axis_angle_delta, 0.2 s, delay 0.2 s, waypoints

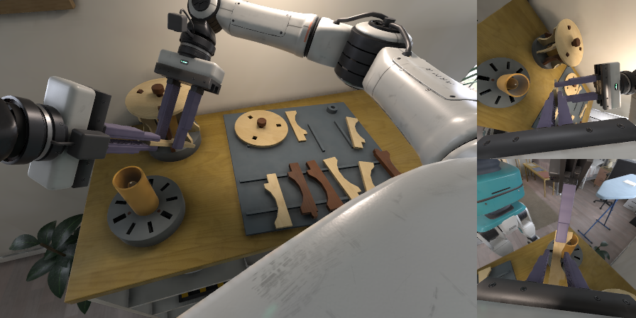R 484 -91 207, -35 61 -71, 87 50 0, 37. L 467 -53 235, 35 -61 -71, 35 -62 70, 7. Base. Head -32 50. Camera 135 -41 528, 54 -34 -77, -53 -85 0

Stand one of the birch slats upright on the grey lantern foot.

right position: -0.4 -2.5 0.4; rotation: -0.41 -0.85 0.33 0.7
left position: 0.4 0.3 -0.1; rotation: 0.92 0.21 -0.34 1.5; gripper: 0.1
base: 0.0 0.0 0.0
head: 0.2 -0.1
